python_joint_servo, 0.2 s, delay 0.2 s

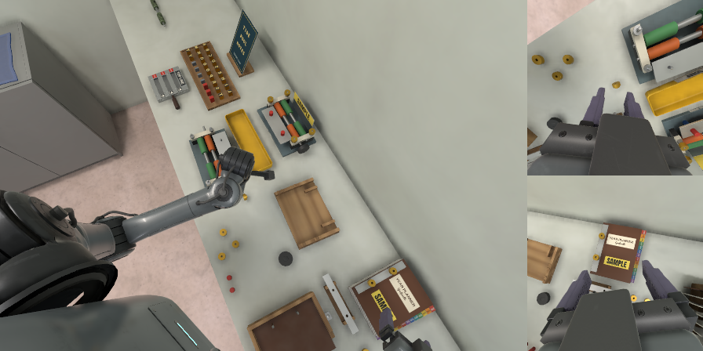R joints -34 -6 23 135 -43 -61 25, 330 -300 202, 57 0 -82, 0 -100 0, 94. L joints -8 19 -22 112 47 -106 99, 339 270 126, -5 8 -100, 86 51 0, 37. Torso joints 595. Base. Head 42 69. Camera 202 37 902, 27 24 -93, 66 -75 0
right.servo_j([-0.587, -0.113, 0.409, 2.363, -0.754, -1.066, 0.428])
right.gripper.move(0.094)
left.servo_j([-0.147, 0.338, -0.379, 1.949, 0.818, -1.848, 1.725])
left.gripper.move(0.037)
torso.move(0.595)
base.move(0.000, 0.000, 0.000)
head.move(0.725, 1.200)

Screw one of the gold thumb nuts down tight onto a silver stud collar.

right.servo_j([-0.587, -0.113, 0.409, 2.363, -0.753, -1.066, 0.427])
left.servo_j([-0.139, 0.457, -0.522, 1.949, 0.616, -1.759, 1.520])
